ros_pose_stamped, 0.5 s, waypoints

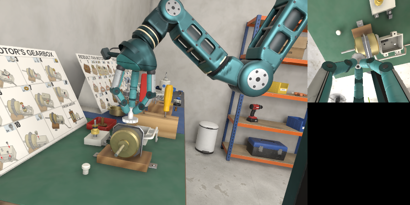R 484 89 960, 1 1 -100, -77 -64 -1, 7, tips 0 -13 151, 9 5 151, -10 6 150. Camera 408 562 1077, 5 -98 -20, -99 -7 13
pose: {position: {x: 0.4837, y: 0.0890, z: 0.9604}, orientation: {x: -0.906, y: 0.424, z: -0.002, w: 0.006}}
gripper: {position: 0.0074}
thumb: {thumb_x: 0.0000, thumb_y: -0.0130, thumb_z: 0.1512}
index: {index_x: 0.0094, index_y: 0.0055, index_z: 0.1508}
middle: {middle_x: -0.0104, middle_y: 0.0060, middle_z: 0.1504}

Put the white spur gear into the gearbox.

pose: {position: {x: 0.4689, y: -0.0179, z: 0.9319}, orientation: {x: -0.854, y: 0.519, z: -0.002, w: 0.000}}
gripper: {position: 0.0000}
thumb: {thumb_x: 0.0000, thumb_y: -0.0054, thumb_z: 0.1473}
index: {index_x: -0.0010, index_y: -0.0002, index_z: 0.1450}
middle: {middle_x: -0.0015, middle_y: 0.0008, middle_z: 0.1453}
